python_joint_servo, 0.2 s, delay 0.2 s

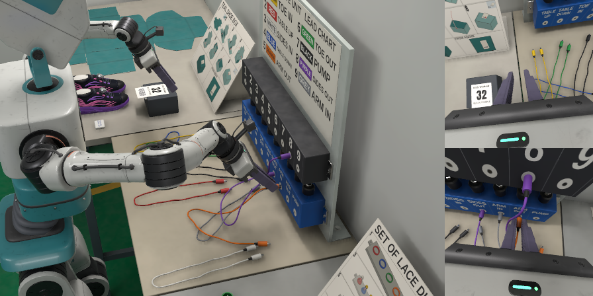R joints 110 38 -122 103 -121 55 -99, 621 -191 976, 64 -2 -77, -2 -100 0, 12. L joints 57 83 -47 126 73 -78 42, 464 361 1021, 50 -1 -86, -2 -100 0, 27. Torso joints 381. Base. Camera 144 -1413 2047, 22 78 -58, 96 -28 -2
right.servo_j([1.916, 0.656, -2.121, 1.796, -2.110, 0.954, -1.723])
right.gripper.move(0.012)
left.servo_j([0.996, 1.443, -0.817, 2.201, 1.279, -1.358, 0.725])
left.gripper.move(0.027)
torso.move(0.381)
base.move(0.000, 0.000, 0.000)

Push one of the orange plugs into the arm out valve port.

right.servo_j([1.826, 0.619, -2.159, 1.734, -2.214, 0.890, -1.653])
right.gripper.move(0.000)
left.servo_j([0.995, 1.443, -0.817, 2.201, 1.279, -1.356, 0.725])
